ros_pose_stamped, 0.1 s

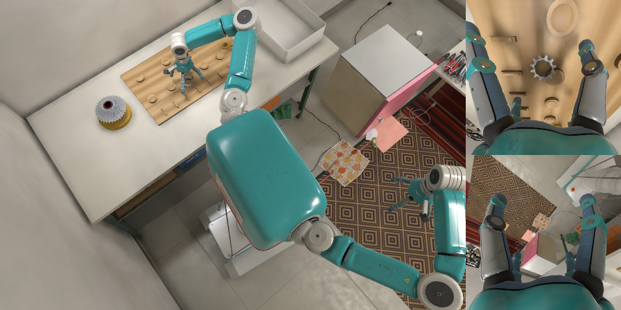R 376 -304 282, 0 0 -100, 0 100 0, 126, tips 0 -73 123, 72 0 123, 0 72 123, -72 0 123. L 5 634 59, 0 0 -100, -81 59 0, 126, tips 0 72 124, 96 0 108, 0 -72 124, -97 0 108. Base. Camera -237 -268 1332, 17 33 -93, 87 -49 -1
right_pose: {position: {x: 0.3756, y: -0.3045, z: 0.2823}, orientation: {x: -0.001, y: -1.000, z: -0.001, w: 0.000}}
right_gripper: {position: 0.1261}
right_thumb: {thumb_x: 0.0000, thumb_y: -0.0726, thumb_z: 0.1232}
right_index: {index_x: 0.0724, index_y: 0.0000, index_z: 0.1233}
right_middle: {middle_x: 0.0000, middle_y: 0.0724, middle_z: 0.1233}
right_ring: {ring_x: -0.0724, ring_y: 0.0000, ring_z: 0.1233}
left_pose: {position: {x: 0.0045, y: 0.6340, z: 0.0592}, orientation: {x: -0.455, y: 0.890, z: -0.001, w: 0.000}}
left_gripper: {position: 0.1261}
left_thumb: {thumb_x: 0.0000, thumb_y: 0.0715, thumb_z: 0.1236}
left_index: {index_x: 0.0964, index_y: 0.0000, index_z: 0.1084}
left_middle: {middle_x: 0.0000, middle_y: -0.0721, middle_z: 0.1236}
left_ring: {ring_x: -0.0965, ring_y: 0.0000, ring_z: 0.1083}
base: {forward: 0.0000, left: 0.0000, turn_left: 0.000}

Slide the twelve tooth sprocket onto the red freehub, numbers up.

right_ring: {ring_x: -0.0723, ring_y: 0.0000, ring_z: 0.1233}
left_pose: {position: {x: 0.0043, y: 0.6340, z: 0.0582}, orientation: {x: -0.455, y: 0.890, z: -0.001, w: 0.000}}
left_gripper: {position: 0.1146}
left_thumb: {thumb_x: 0.0000, thumb_y: 0.0610, thumb_z: 0.1236}
left_index: {index_x: 0.0963, index_y: 0.0000, index_z: 0.1085}
left_middle: {middle_x: 0.0000, middle_y: -0.0630, middle_z: 0.1236}
left_ring: {ring_x: -0.0961, ring_y: 0.0000, ring_z: 0.1087}
